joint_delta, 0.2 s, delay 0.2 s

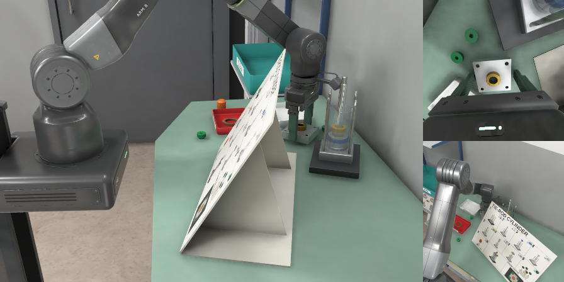R joints -21 56 73 0 51 -126, 625 145 26, 0 0 -100, -55 -83 0, 90. Torso joints 502. Base. Camera 373 -956 531, 1 90 -44, 100 -2 -2

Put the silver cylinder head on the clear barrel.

R501503498502498498460 B500500500
